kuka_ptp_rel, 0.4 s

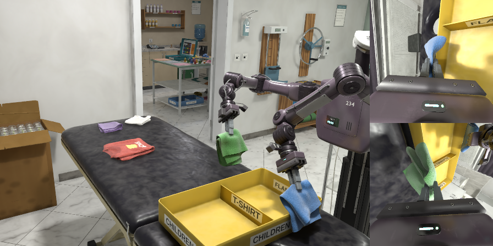R joints 87 83 -75 109 -62 27 132, 507 -276 1079, 35 61 -71, -3 76 64, 10. L joints 125 -17 -136 91 -82 21 -7, 495 107 990, 27 66 -70, 3 -74 -68, 9. Torso joints 722. Base. Camera 1392 820 1576, -49 -82 -31, -86 51 2

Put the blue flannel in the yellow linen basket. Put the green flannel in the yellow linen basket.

R: PTP_REL {A1 0.00, A2 -0.03, A3 -0.01, A4 -0.05, A5 -0.01, A6 0.01, A7 -0.02}
R: GRIP(6.5)
L: PTP_REL {A1 -2.27, A2 3.53, A3 2.80, A4 1.00, A5 5.21, A6 -3.77, A7 5.15}
L: GRIP(5.8)
